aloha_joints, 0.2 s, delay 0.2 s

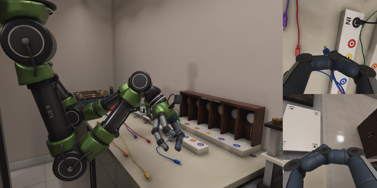R joints 11 6 135 148 103 -58, 404 -459 177, -26 -78 -57, -92 1 40, 0, tips 0 -11 146, 12 -22 97, -12 24 146. L joints -36 26 98 142 79 28, 622 -33 104, 28 17 -95, 96 4 29, 0, tips 0 7 144, 12 21 98, -12 -12 144. Torso joints 552. Base. Camera 83 -842 419, 48 86 -19, 87 -49 0
[-0.622, 0.452, 1.703, 2.471, 1.379, 0.487, 0.00, 0.000, 0.007, 0.144, 0.012, 0.021, 0.098, -0.012, -0.012, 0.144, 0.197, 0.103, 2.361, 2.585, 1.794, -1.004, 0.00, 0.000, -0.011, 0.146, 0.012, -0.022, 0.097, -0.012, 0.024, 0.146, 0.552, 0.000, 0.000, 0.000]

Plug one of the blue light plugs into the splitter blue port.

[-0.659, 0.469, 1.622, 2.490, 1.177, 0.987, 0.00, 0.000, -0.008, 0.135, 0.012, 0.022, 0.098, -0.012, 0.010, 0.131, 0.197, 0.103, 2.360, 2.585, 1.793, -1.003, 0.00, 0.000, -0.011, 0.146, 0.012, -0.022, 0.097, -0.012, 0.025, 0.146, 0.552, 0.000, 0.000, 0.000]
